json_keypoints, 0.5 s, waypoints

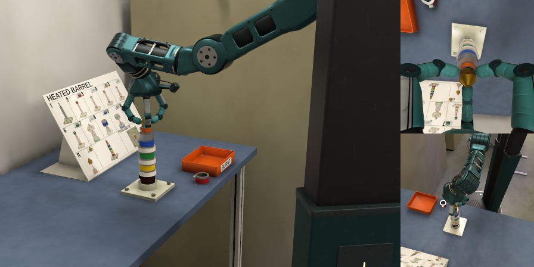R 394 423 208, 0 0 -100, -56 83 0, 31, tips 0 -24 137, 20 12 136, -20 12 136. Base. Camera -1011 436 652, 94 -11 -32, -12 -99 0
{"arm": {"points": [393.3, 423.8, 327.6, 407.7, 402.5, 207.7, 379.3, 444.5, 207.5], "thumb": [0.0, -24.1, 136.5], "index": [20.4, 11.8, 136.1], "middle": [-20.1, 11.6, 136.2]}, "base": [0.0, 0.0, 0.000]}

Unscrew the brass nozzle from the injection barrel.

{"arm": {"points": [393.3, 423.3, 327.7, 406.1, 407.7, 207.7, 380.7, 440.0, 207.8], "thumb": [0.0, -19.1, 136.5], "index": [16.5, 9.8, 136.2], "middle": [-16.1, 9.6, 136.2]}, "base": [0.5, 0.0, 0.000]}
